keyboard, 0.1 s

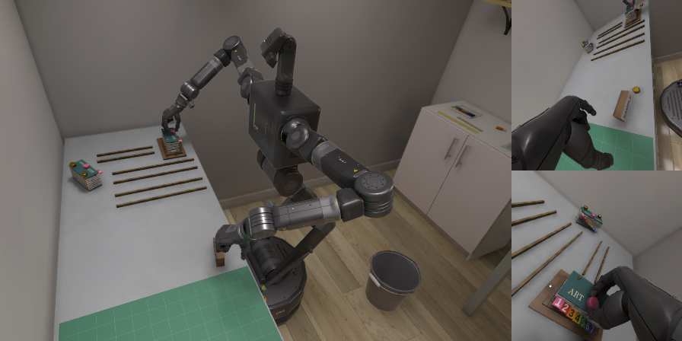R -369 883 1467, 0 100 0, -92 0 -38, 16, tips 14 29 125, 23 59 125, 6 60 125, -10 43 56, -22 42 51. L -27 844 684, 0 100 0, 89 0 -46, 52, tips 15 -1 124, 15 -93 125, 6 -44 74, -9 -40 66, -21 -39 60. Base. Camera 1811, 4 61 80, 100 -6 0

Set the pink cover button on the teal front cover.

R> a1 f1 x15
